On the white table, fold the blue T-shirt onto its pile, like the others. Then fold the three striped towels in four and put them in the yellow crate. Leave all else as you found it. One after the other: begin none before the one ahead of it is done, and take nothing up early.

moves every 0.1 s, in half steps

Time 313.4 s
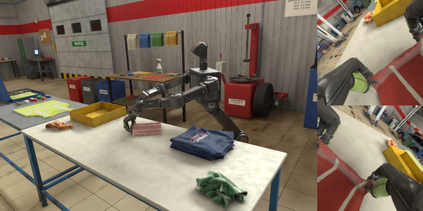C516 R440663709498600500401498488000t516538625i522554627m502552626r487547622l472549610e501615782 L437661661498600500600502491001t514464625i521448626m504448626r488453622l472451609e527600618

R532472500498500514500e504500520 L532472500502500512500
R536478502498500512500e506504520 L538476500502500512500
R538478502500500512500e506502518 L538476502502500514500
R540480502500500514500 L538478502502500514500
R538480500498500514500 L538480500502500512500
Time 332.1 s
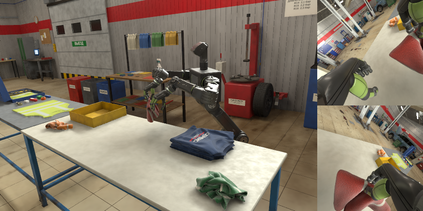C516 R477614683491600500400491498007t514532625i522555627m501552628r487549623l473549610e495576760 L493616637483598497597517517044t515483624i521423625m504423625r487423622l472420609e573585583

hold
hold
hold
hold
hold
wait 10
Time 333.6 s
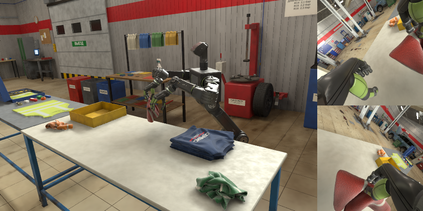C516 R477614683491600500400491498007t514532625i522555627m501552628r487549623l473549610e495576760 L493616637483598497597517517044t515483624i521423625m504423625r487423622l472420609e573585583

B500499501
B500496503
B501490506
B501484510
B502479514
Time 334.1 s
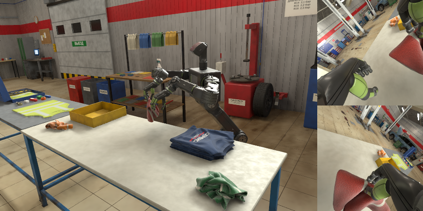C516 R477614685491600500400491496007t515532625i522555627m501552628r487549623l473549610e493576763 L493616639483598497597517519044t515483624i521423625m504423625r487423622l472420609e574585587

B502474517
B503469520
B503465523
B503460526
B504455529
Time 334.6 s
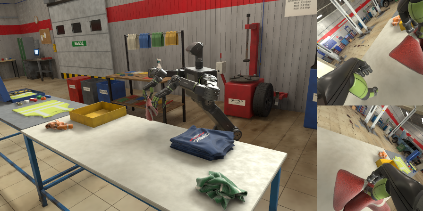C516 R474614693492600499401491487007t515532625i522556627m501552628r487549623l473549610e485576771 L495616649483598495594517528044t515483624i521423625m504423625r487423622l472420609e579585603

B505450533
B505447535
B505444537
B506441539
B507437541
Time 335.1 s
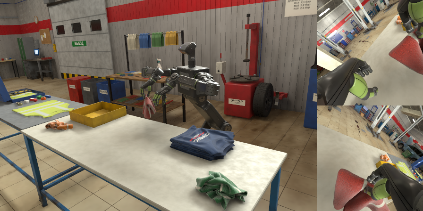C516 R469614706492600498404491473007t516532625i522556627m501552628r487548622l473549610e469576784 L496616665484598493590518541044t515483624i521423625m504423625r487423622l472420609e586585630

B507435543
Rt504541480 B507432545
B508430546
B508429546
B508428547
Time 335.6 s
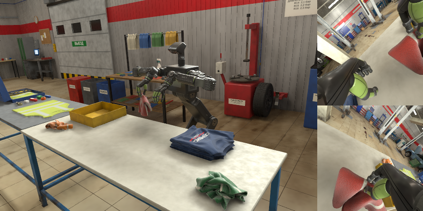C516 R460614721492600496410491457006t517532625i522556627m501551628r487548622l473549610e447576798 L493616686486598490581517556044t515483624i521423625m504423625r487423622l472420609e588585666

B508428548
B508426549
B508427548
B508428547
B508429547
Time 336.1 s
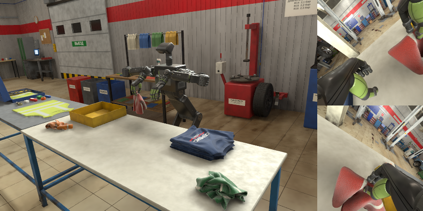C516 R448614735493600495419491441006t519533625i522556627m501551628r487548622l473549610e421576808 L487616706488598487570518570044t515483624i521423625m504423625r487423622l472420609e584585704

B507430547
B507431546
B507433544
B507436542
B506439540
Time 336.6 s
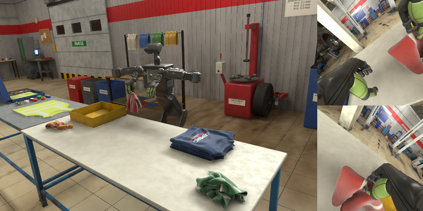C516 R435614745494600494430491429006t520533625i522556627m501550627r487547622l473549610e396576812 L479616723490598486557518580044t515483624i521423625m504423625r487423622l472420609e575585739

B506442538
B506445536
R500498503 B505449533
B504453531
B504458528
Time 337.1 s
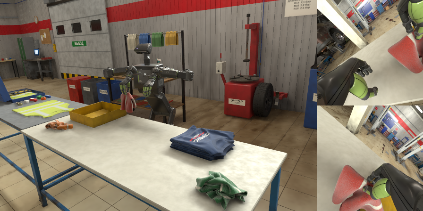C516 R424614751495600493440491420005t521533625i522557627m501550627r487547622l473549610e376576813 L470616736492598484546517587044t515483624i521423625m504423625r487423622l472420609e562585764

B503462525
B503467522
B502472519
B502477515
B501482512
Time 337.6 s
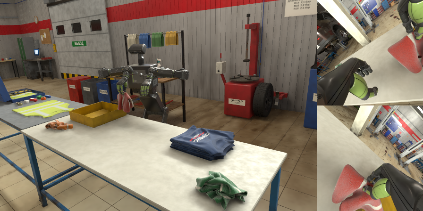C516 R417614754495600493446491416005t521533625i522557627m501549627r487547622l473549610e364576812 L464616742493598484539517590044t515483624i521423625m504423625r487423622l472420609e554585778

B501487508
B501492505
hold
hold
hold
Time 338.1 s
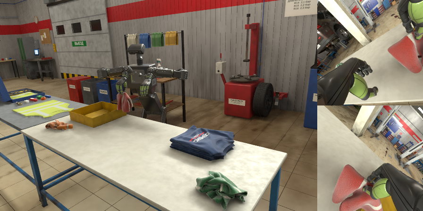C516 R416614754495600493448491415005t521533625i522557627m501549627r487547622l473549610e361576811 L463616743493598484538517591044t515483624i521423625m504423625r487423622l472420609e552585781

hold
hold
hold
hold
hold
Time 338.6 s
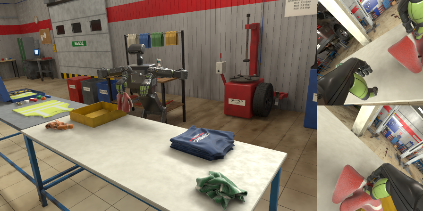C516 R416614754495600493447491415005t521533625i522557627m501549627r487547622l473549610e361576812 L463616743493598484538517591044t515483624i521423625m504423625r487423622l472420609e552585781

hold
hold
hold
hold
hold
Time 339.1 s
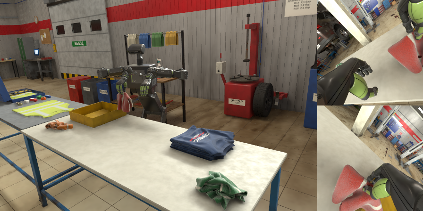C516 R416614754495600493448491415005t521533625i522557627m501549627r487547622l473549610e361576812 L463616743493598484538517591044t515483624i521423625m504423625r487423622l472420609e552585781

hold
hold
hold
hold
hold
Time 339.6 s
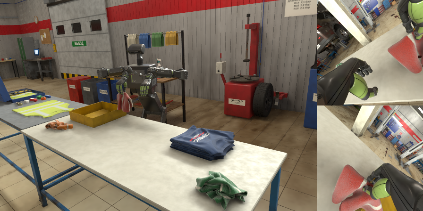C516 R416614754495600493448491415005t521533625i522557627m501549627r487547622l473549610e361576812 L463616743493598484538517591044t515483624i521423625m504423625r487423622l472420609e552585781

hold
hold
hold
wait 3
R488484508500502500500e493480507
R478470510e490458514
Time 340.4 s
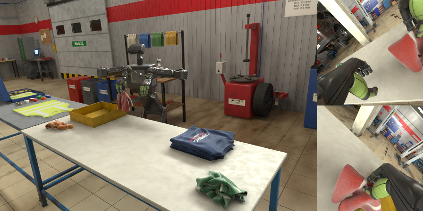C516 R415612755495600493447491416005t521533625i522557627m501549627r487547622l473549610e360574812 L463616743493598484538517591044t515483624i521423625m504423625r487423622l472420609e552585781

R475464509500504500500e486452519
R476466511e486458519
R476466511500504500500e487464518
R474468512500504500500
R460480526500504500500e467486526
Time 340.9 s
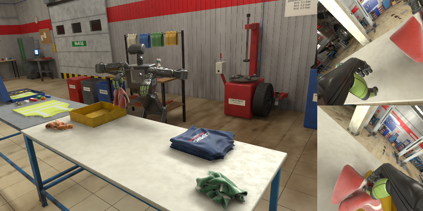C516 R408604757495600493444491418005t521533625i522557627m501549627r487547622l473549610e356564817 L463616743493598484538517591044t515483624i521423625m504423625r487423622l472420609e552585781

R444492543500504500500e451478543
R435498551500504500500e444484550
R435498551502504499500e444498550
R436496548502504499500e447504551
R437498547500504500500e449504554
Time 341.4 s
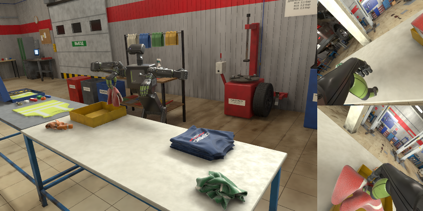C516 R390603770495600493441491420005t521533625i522557627m501549627r487547622l473549610e341561830 L463616743493598484538517591044t515483624i521423625m504423625r487423622l472420609e552586781

R439498549500504500500
R437498550502504499500
R436498548502504499500
R437498547500504500500
R437498547500504500500
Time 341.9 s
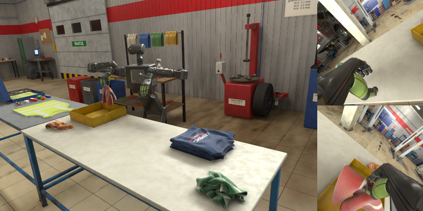C516 R373603782495600493438491422005t521533625i522557627m501550627r487547622l473549610e328565847 L463616743493598484538517591044t515483624i521423625m504423625r487423622l472420609e552585781

R436500548501504502500
R437500550501504502500
R444502545502504499500e475514573
R466524531
R488548515503500498500
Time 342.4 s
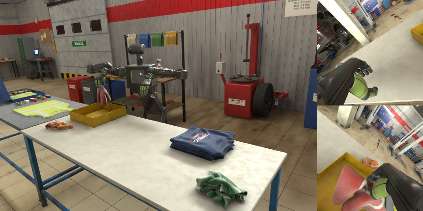C516 R359607793495600494436492424005t520533625i522557627m501550627r487547622l473549610e321570866 L463616743493598484538517591044t515483624i521423625m504423625r487423622l472420609e552586781

R498558508505500497500
R500560507505502497500
R501560509504502495500
R501560509504500495500
R499560510505500497500
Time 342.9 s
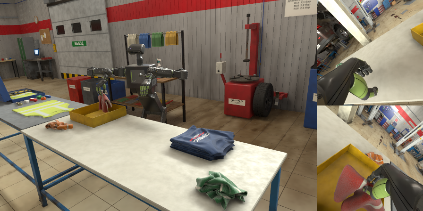C516 R359625794499600499435498424005t521533625i522557627m501549627r487547622l473549610e319578867 L463616743493598484538517591044t515483624i521423625m504423625r487423622l472420609e552586781

R497556507505500497500
R491550496504500495500
R482540483504500495500
R479536478506500494500
R482534479506500494500
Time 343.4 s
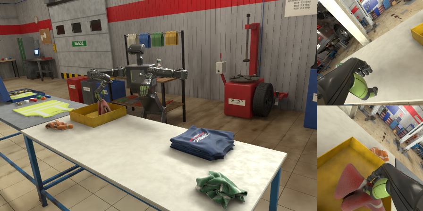C516 R355638791503600504435505424005t521533625i522556627m502549627r487547622l473549610e319584868 L463616743493598484538517591044t515483624i521423625m504423625r487423622l472420609e552586781

R482534479506500494500
R479532478507500496500
R478528476507500496500
R479524475506500494500
R478524476506500494500
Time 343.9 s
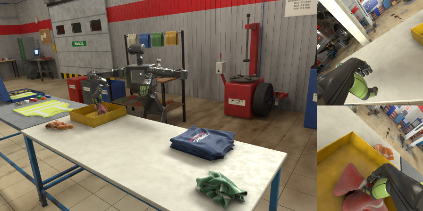C516 R350646784508599510436513425005t521533625i522556627m502549627r487547622l473549610e319587864 L463616743493598484538517591044t515483624i521423625m504423625r487423622l472420609e552586781

R478524476504500495500
R478522476504500495500
R478522476506500494500
R477522475506500494500e506504480
R479520475504500495500e506502480
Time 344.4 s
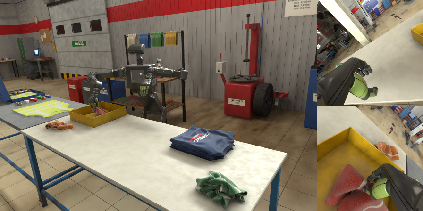C516 R344653777513598515437520425005t521533625i522556627m502549627r487547622l473549610e321589860 L463615743493598484538518591044t515483624i521423625m504423625r487423622l472420609e552585781

R487512487503500498500e505502485
Re501500497
R501496502
hold
hold
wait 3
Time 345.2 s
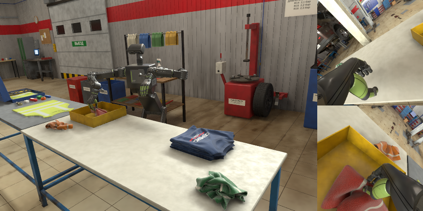C516 R343655776513598516437521425005t521533625i522556627m502549627r487547622l473549610e321589858 L463616743493598484538517591044t515483624i521423625m504423625r487423622l472420609e552585781

hold
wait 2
R494506494501500497500
R487514487
R485518484502500499500
R485518484502500499500
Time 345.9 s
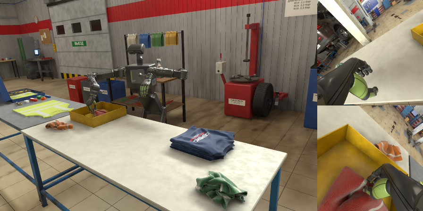C516 R340658773514598517437522426005t521533625i522556627m502549627r487547622l473549610e322590856 L463616743493598484538517591044t515483624i521423625m504423625r487423622l472420609e552585781

R488518484502500499500
R486516485502500499500
R486516485502500499500
R485518484501500497500
R485520484
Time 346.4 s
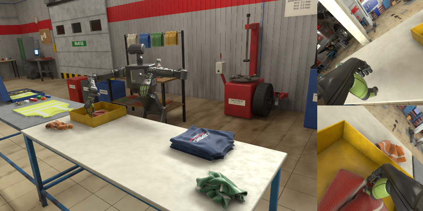C516 R336664768516597518437524426005t521533625i522556627m502549627r487547622l473549610e323593852 L463616743493598484538517591044t515483624i521423625m504423625r487423622l472420609e552585781

R485522484
R486522485
R487520487
R493512493
R499502498
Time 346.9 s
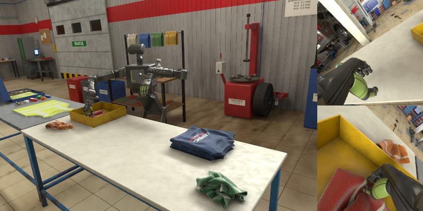C516 R333669765516597518437524426005t521533625i522556627m502549627r487547622l473549610e325596849 L463616743493598484538517591044t515483624i521423625m504423625r487423622l472420609e552585781

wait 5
Rt500540481
R499496503t499534485i497480491m503492495r499504501l498503501
R499494503t496512496i499501499m502509499r498517503l496516502
R501494502t495487499i500518499m500528500r498528502l499529501
R501494502499500503500t494478500i500522499m500533501r500526500l501527499
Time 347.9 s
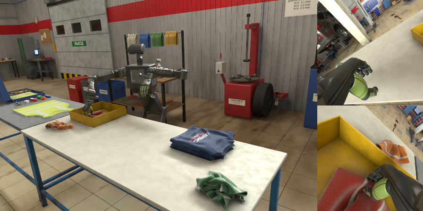C516 R333668765516597518437524426025t517528624i521568627m503568627r485569624l470572612e325596849 L463616743493598484538517591044t515483624i521423625m504423625r487423622l472420609e552585781

R501494502t496475499i500521497m502524498r502514498l502514498
R499494503t498486499i500511498m502509498r502508498l502508498
R499492503t500496500i500503500m501500499r501505498
R501492502498500501500t500501500
R502490503i500498500
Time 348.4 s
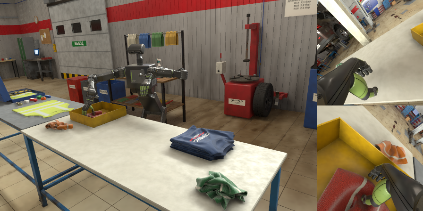C516 R333667765514597517437522426056t515511624i521583626m504582625r487582621l473584609e325595849 L463616743493598484538517591044t515483624i521423625m504423625r487423622l472420609e552585781

R503486505497500502500t500501500r500501500
R503484505
R502484503497500502500
R502484503497500502500
R502484503e498490501
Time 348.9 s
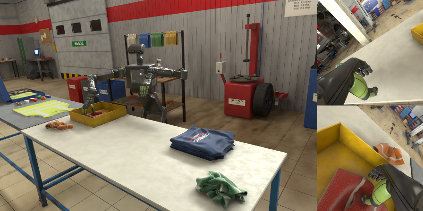C516 R333663765512598515436519425055t515512624i521581625m504582626r487582621l473584609e324594851 L463616743493598484538517591044t515483624i521423625m504423625r487423622l472420609e552585781

R503484505498500501500e498490501
R504482507497500502500e495488508
R500466519495500503500
R500452533494500506500
R497442540493500507500
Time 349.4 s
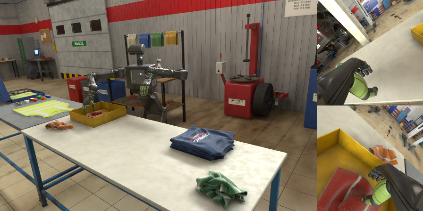C516 R333654770509599510436513424055t515512624i521581625m504582626r487582621l473584609e322590856 L463616743493598484538517591044t515483624i521423625m504423625r487423622l472420609e552586781

R498444542494500506500
R497446540493500504500
R499446539493500504500
R499444539494500506500
R497444540494500506500
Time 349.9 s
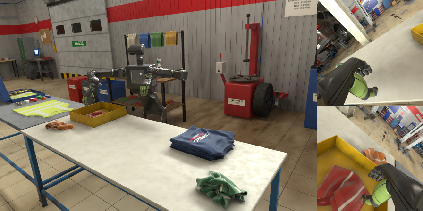C516 R332639780503600504435505424055t515512624i521581625m504582626r487582621l473584609e318585869 L463616743493598484538517591044t515483624i521423625m504423625r487423622l472420609e552586781

R497446540494500506500
R499448536493500504500e497480540
R501468523e500486522
hold
hold
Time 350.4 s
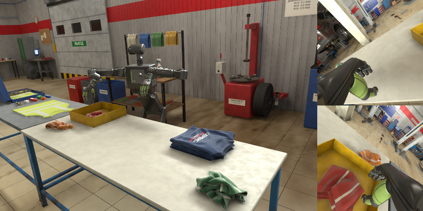C516 R331631786500600500435500424055t515512624i521581625m504582626r487582621l473584609e318582878 L463616743493598484538517591044t515483624i521423625m504423625r487423622l472420609e552586781

R500496500
R506496498t500501500r500498500l500498500 L497498502t500503500i500497500m500497500r500498500l500498500
R532496487500496500500t500507499i500496500m500498499 L473506498507498503500
R558498472502494499500t500501500i500499500m500499500r500498500 L448518493512498504500
R569500463502492496500t501509500i500495500m500497500 L436524489515498505500
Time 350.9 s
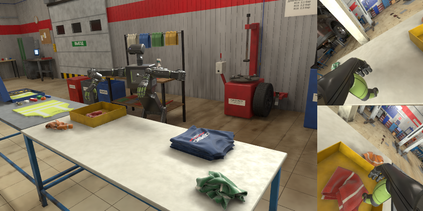C516 R340631782501600501437501422050t515515624i521579625m504581625r487580621l473582609e318582872 L455618742492599490537512592050t515485624i521421625m504421625r487421622l472419609e546586776

R571500462504492495500t500499500i500500501m500499500 L436522489516496506500
R573498465504494495500t500498500i500501500 L435520491514496507500
R574496467501494494500e518490436 L437520495513498506500e443506470
R572496468501492494500 L437520495513498506500e440504472
R573496465502492496500 L435520491513496506500
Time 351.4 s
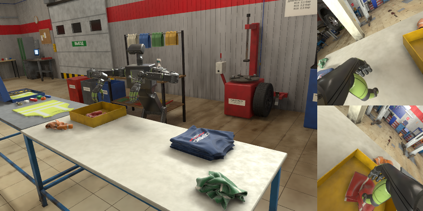C516 R360631772506600504443507418050t515515624i521580625m504580625r487580621l473582609e322580854 L437625740486599504534501594050t515486624i521421625m504420625r487421622l472419609e530589767

R572498464502492496500 L434522490514496507500
R572498464501492494500 L434520490514498507500
R572498464501492494500 L435520491513498506500
R567498467502494496500e534492445 L442518494513498506500
R541498483e522492467 L465510497508498505500
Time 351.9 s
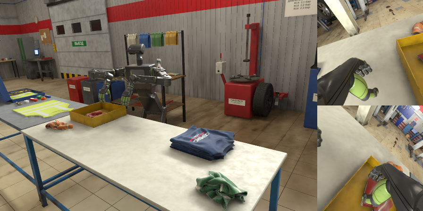C516 R378631762510599507449511415050t515514624i521580625m504580625r487580621l473582609e331580838 L419631737481597517532490594050t515486624i521421625m504420625r487421622l472419609e514593762

R514496496e509500487
L500498504
L500498504
B500500499
B502495490
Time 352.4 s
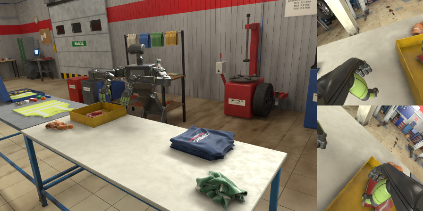C516 R379631762510599507449511415050t515514624i521580625m504580625r487580621l473582609e332579836 L418631737480596517532490594050t515486624i521421625m504420625r487421622l472419609e513593762

B506486474
B510476457
B513469444
R489502506499500498500 B514466437
B513466437
